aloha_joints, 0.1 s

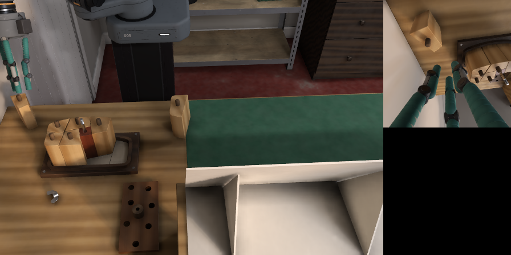R joints 66 -30 7 119 21 43 -107, 490 -294 1022, 47 5 -88, -54 81 -24, 27. Torso joints 732. Base. Camera 1332 154 1718, -69 3 -73, 4 100 -1
[1.151, -0.520, 0.128, 2.068, 0.366, 0.747, -1.867, 0.21, 0.732, 0.000, 0.000, 0.000]

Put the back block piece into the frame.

[1.210, -0.495, 0.091, 2.108, 0.351, 0.759, -1.873, 0.23, 0.732, 0.000, 0.000, 0.000]
